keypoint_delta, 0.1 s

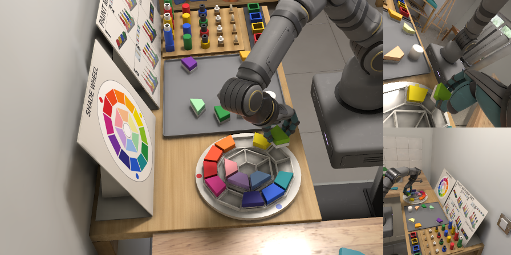R 129 781 674, 0 100 0, 86 -1 51, 26, tips 13 20 105, 17 59 105, 3 59 106. Base. Camera 865, -6 74 67, 100 8 0

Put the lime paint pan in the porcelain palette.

R501517497514501506486501492t501516496i500490498m500495499 B500500500
